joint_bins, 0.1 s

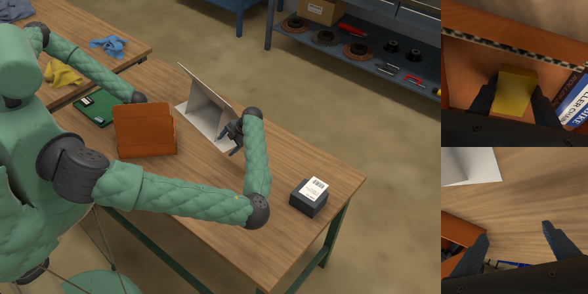R joints 55 41 -66 88 94 -84 47, 777 -173 895, -29 42 -86, -19 -91 -38, 80. L joints 80 49 -118 111 82 -55 113, 612 206 800, -13 -16 -98, 78 -63 0, 48. Torso joints 799. Base. Camera -254 -1037 2251, 53 46 -71, 66 -75 1

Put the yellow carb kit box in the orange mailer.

128 128 128 128 128 128 128 185 129 128 129 128 129 126 128 88 128 128 128 128
